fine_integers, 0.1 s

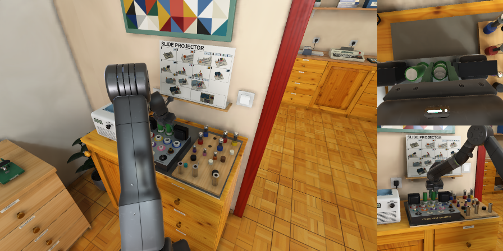R 706 -244 104, 27 -32 -91, -76 -65 0, 30. Base. Camera -87 -34 689, 75 -31 -58, -38 -92 0
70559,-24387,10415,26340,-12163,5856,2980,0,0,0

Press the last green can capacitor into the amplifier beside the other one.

70508,-24370,9175,26352,-12167,5808,0,1,2,0
